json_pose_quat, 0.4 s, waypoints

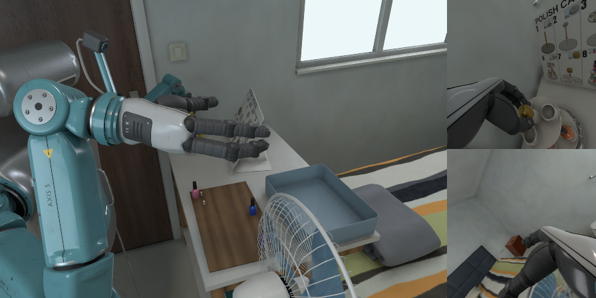R 520 -299 641, 86 48 -18, 48 -87 -6, 96, tips 15 -12 123, 21 106 124, 4 106 125. L 347 780 195, 1 3 -100, -40 -91 -3, 27, tips 16 -26 124, 24 -68 125, 7 -69 125. Base. Camera 507 -663 805, 0 87 -50, 100 -3 -5
{"right": {"position": [0.520, -0.299, 0.641], "rotation": [0.181, -0.748, -0.173, -0.614], "gripper": 0.096, "thumb": [0.015, -0.012, 0.123], "index": [0.021, 0.106, 0.124], "middle": [0.004, 0.106, 0.125]}, "left": {"position": [0.347, 0.780, 0.195], "rotation": [0.015, -0.978, 0.207, -0.001], "gripper": 0.027, "thumb": [0.016, -0.026, 0.124], "index": [0.024, -0.068, 0.125], "middle": [0.007, -0.069, 0.125]}, "base": [0.000, 0.000, 0.000]}

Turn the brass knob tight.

{"left": {"position": [0.349, 0.779, 0.195], "rotation": [0.018, -0.977, -0.210, 0.003], "gripper": 0.022, "thumb": [0.015, -0.030, 0.124], "index": [0.024, -0.065, 0.125], "middle": [0.007, -0.065, 0.125]}}
